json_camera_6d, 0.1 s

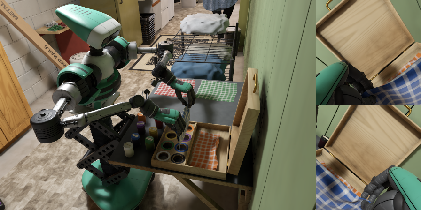R 84 105 1021, 36 78 52, 93 -23 -29, 0, tips 16 41 123, 21 56 125, 4 56 125, -13 51 122, -28 54 109. L 147 1 1173, 32 87 38, -83 5 56, 0, tips 16 -41 123, 22 -56 125, 4 -55 125, -13 -51 122, -28 -52 109. Base. Camera 837, -8 -83 -55
{"right": {"position": [0.084, 0.105, 1.021], "rotation": [0.106, -0.585, 0.804, 0.927, -0.234, -0.292], "gripper": 0.000, "thumb": [0.016, 0.041, 0.123], "index": [0.021, 0.056, 0.125], "middle": [0.004, 0.056, 0.125], "ring": [-0.013, 0.051, 0.122], "little": [-0.028, 0.054, 0.109]}, "left": {"position": [0.147, 0.001, 1.173], "rotation": [-0.468, 0.496, -0.732, -0.825, 0.052, 0.563], "gripper": 0.000, "thumb": [0.016, -0.041, 0.123], "index": [0.022, -0.056, 0.125], "middle": [0.004, -0.055, 0.125], "ring": [-0.013, -0.051, 0.122], "little": [-0.028, -0.052, 0.109]}, "base": [0.000, 0.000, 0.000]}

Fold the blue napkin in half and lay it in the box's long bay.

{"right": {"position": [0.088, 0.122, 1.026], "rotation": [0.110, -0.583, 0.805, 0.924, -0.239, -0.300], "gripper": 0.000, "thumb": [0.016, 0.046, 0.121], "index": [0.021, 0.052, 0.124], "middle": [0.004, 0.054, 0.124], "ring": [-0.013, 0.051, 0.122], "little": [-0.028, 0.054, 0.109]}, "left": {"position": [0.151, 0.018, 1.178], "rotation": [-0.469, 0.494, -0.732, -0.824, 0.054, 0.564], "gripper": 0.000, "thumb": [0.016, -0.047, 0.121], "index": [0.021, -0.050, 0.123], "middle": [0.005, -0.053, 0.124], "ring": [-0.013, -0.050, 0.122], "little": [-0.028, -0.053, 0.109]}, "base": [0.000, 0.000, 0.000]}
